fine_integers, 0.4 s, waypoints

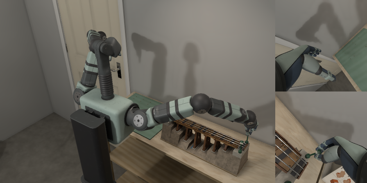R 474 -616 1073, 1 0 -100, 100 -5 1, 7, tips 12 28 104, 20 48 106, 5 48 105, -9 36 46. L 482 326 1309, 0 0 -100, -100 0 0, 81, tips 13 10 103, 18 -89 104, 3 -89 105, -11 -90 102. Base. Camera -789 -888 2092, 66 54 -52, 60 -80 -6
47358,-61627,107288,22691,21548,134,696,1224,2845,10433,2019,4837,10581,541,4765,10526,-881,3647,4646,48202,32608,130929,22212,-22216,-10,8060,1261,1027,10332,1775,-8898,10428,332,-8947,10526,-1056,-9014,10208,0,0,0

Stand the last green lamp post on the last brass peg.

47336,-61650,107178,22707,21551,130,1058,1223,2743,10433,2037,5075,10603,539,5039,10532,-879,3650,4639,48229,32589,130923,22207,-22211,-6,8060,1259,1027,10332,1776,-8897,10428,332,-8946,10526,-1057,-9014,10208,5,17,1
